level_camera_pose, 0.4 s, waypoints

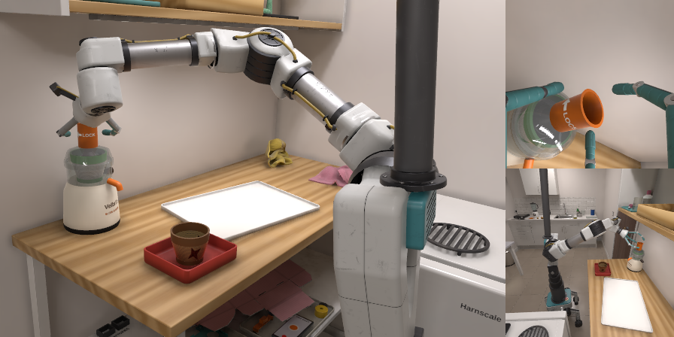R -408 256 1131, -41 40 82, 68 -46 57, 82, tips 0 -48 199, 37 21 199, -44 26 200. Base. Camera 533, 2 30 95, 100 -6 0
R398564533459540582568454557082t500500500i500500500m500500500 B500500500

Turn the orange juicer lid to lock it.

R400563530460540582569454556081t500501500i504502501m503497500
